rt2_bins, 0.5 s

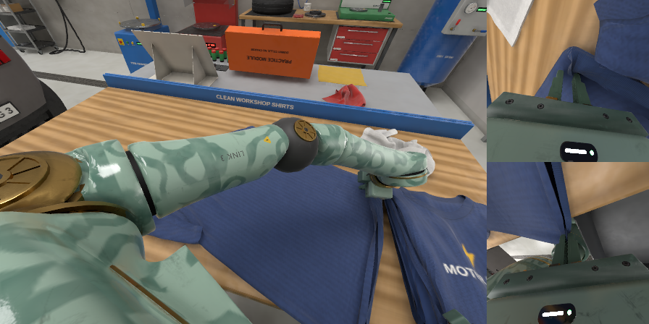R 288 -112 844, -16 44 -88, 17 -87 -47, 3. L 684 36 845, 47 20 -86, -72 -48 -51, 18. Base. Head 43 46. Camera 141 55 1336, 51 48 -72, 68 -73 0

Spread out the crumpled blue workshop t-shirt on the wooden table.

0 128 128 128 128 128 128 255 154 138 128 125 103 126 203 128 128 128 128 128
